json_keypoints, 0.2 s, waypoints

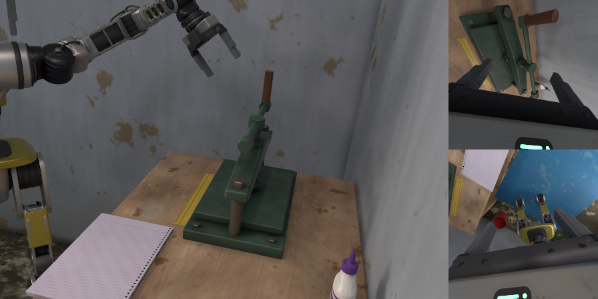R 340 30 481, 0 0 -100, 0 -100 0, 110. L 314 609 382, 48 44 -76, 77 21 60, 110. Camera 1293 -4 624, -77 50 -40, 52 85 8
{"right": {"points": [339.4, 29.4, 601.0, 339.6, 94.7, 481.2, 339.6, -35.3, 480.9]}, "left": {"points": [256.4, 557.0, 473.6, 363.6, 623.2, 421.3, 263.6, 595.6, 342.9]}}

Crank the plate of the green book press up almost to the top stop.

{"right": {"points": [339.8, 29.5, 601.1, 339.9, 94.8, 481.3, 339.9, -35.2, 481.0]}, "left": {"points": [254.6, 581.4, 457.0, 369.1, 639.0, 410.1, 261.1, 648.5, 338.4]}}
